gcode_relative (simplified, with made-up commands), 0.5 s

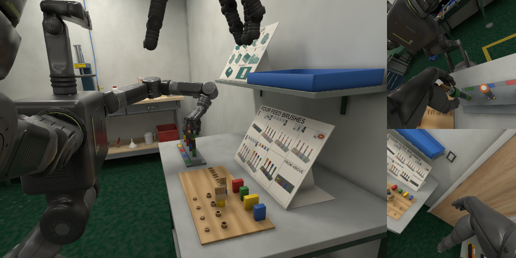R 325 -424 497, 1 0 -100, 100 -1 1, 96, tips 15 -12 123, 21 106 124, 4 106 125, -13 107 122, -28 104 102. L 445 261 153, 0 0 -100, 93 37 0, 33, tips 15 -22 124, 24 -71 125, 6 -71 125, -10 -40 66, -21 -39 60. Base. Camera 255 -701 462, 19 94 -28, 97 -22 -7

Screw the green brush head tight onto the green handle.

T1 G91 G1 X-0.1 Y0.6 Z0.2
T2 G91 G1 X0.5 Y0.3 Z-1.3 A-0.1 B-0.5 C53.2 S33.6
